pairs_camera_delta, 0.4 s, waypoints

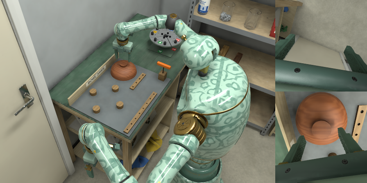R -88 -204 1624, -2 67 74, 94 26 -21, 72. L -166 293 1098, -1 68 73, -32 69 -65, 110. Base. Camera 1178, 2 -68 -74

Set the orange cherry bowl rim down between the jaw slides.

R: position x=+0 y=+26 z=+26 | L: position x=+0 y=+0 z=+0 | base forward=+0 left=+0 turn_left=+0.0
